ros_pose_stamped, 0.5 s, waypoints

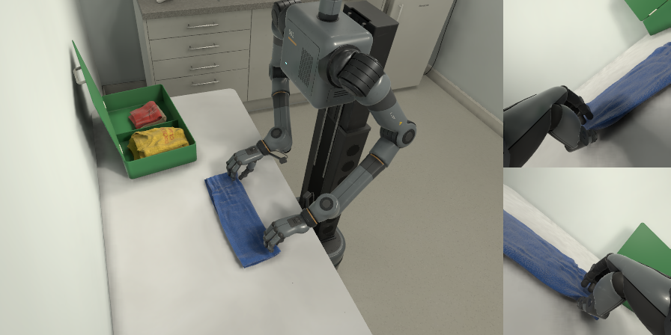R 337 19 35, 40 1 -92, 92 0 40, 18, tips 17 29 123, 25 64 124, 6 64 124, -14 64 121. L 333 341 34, 40 0 -92, -92 -1 -40, 20, tips 17 -28 123, 25 -64 124, 6 -65 124, -14 -65 121. Base. Camera 724 977 1106, -30 -65 -70, -93 38 5
right_pose: {position: {x: 0.3374, y: 0.0186, z: 0.0350}, orientation: {x: 0.690, y: 0.694, z: 0.147, w: 0.140}}
right_gripper: {position: 0.0184}
right_thumb: {thumb_x: 0.0168, thumb_y: 0.0292, thumb_z: 0.1234}
right_index: {index_x: 0.0251, index_y: 0.0641, index_z: 0.1244}
right_middle: {middle_x: 0.0056, middle_y: 0.0642, middle_z: 0.1244}
right_ring: {ring_x: -0.0141, ring_y: 0.0641, ring_z: 0.1212}
left_pose: {position: {x: 0.3328, y: 0.3406, z: 0.0339}, orientation: {x: -0.694, y: 0.690, z: -0.145, w: 0.143}}
left_gripper: {position: 0.0197}
left_thumb: {thumb_x: 0.0169, thumb_y: -0.0285, thumb_z: 0.1234}
left_index: {index_x: 0.0251, index_y: -0.0644, index_z: 0.1245}
left_middle: {middle_x: 0.0056, middle_y: -0.0649, middle_z: 0.1242}
left_ring: {ring_x: -0.0142, ring_y: -0.0646, ring_z: 0.1209}
base: {forward: 0.0000, left: 0.0000, turn_left: 0.000}

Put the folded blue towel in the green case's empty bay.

right_pose: {position: {x: 0.3284, y: 0.0183, z: 0.0461}, orientation: {x: 0.691, y: 0.699, z: 0.130, w: 0.126}}
right_gripper: {position: 0.0310}
right_thumb: {thumb_x: 0.0168, thumb_y: 0.0217, thumb_z: 0.1233}
right_index: {index_x: 0.0259, index_y: 0.0714, index_z: 0.1245}
right_middle: {middle_x: 0.0056, middle_y: 0.0715, middle_z: 0.1245}
right_ring: {ring_x: -0.0150, ring_y: 0.0720, ring_z: 0.1212}
left_pose: {position: {x: 0.3234, y: 0.3412, z: 0.0451}, orientation: {x: -0.697, y: 0.693, z: -0.131, w: 0.131}}
left_gripper: {position: 0.0317}
left_thumb: {thumb_x: 0.0167, thumb_y: -0.0219, thumb_z: 0.1233}
left_index: {index_x: 0.0255, index_y: -0.0718, index_z: 0.1245}
left_middle: {middle_x: 0.0056, middle_y: -0.0712, middle_z: 0.1243}
left_ring: {ring_x: -0.0145, ring_y: -0.0722, ring_z: 0.1210}
base: {forward: 0.0000, left: 0.0000, turn_left: 0.001}
